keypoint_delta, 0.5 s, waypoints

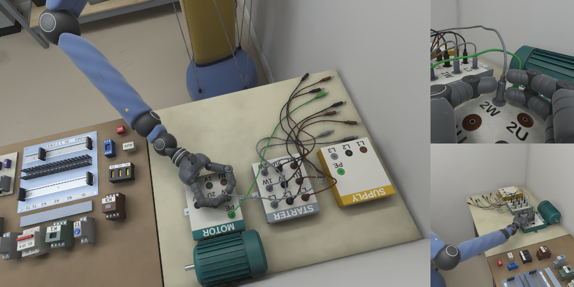R -30 761 153, 76 6 -65, -64 -9 -76, 11, tips 0 -18 159, 15 14 160, -15 16 160. Camera 846, -8 92 39, 100 9 0

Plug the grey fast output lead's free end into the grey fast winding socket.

R504492498501514504496515497t500500500i500503500m500502500
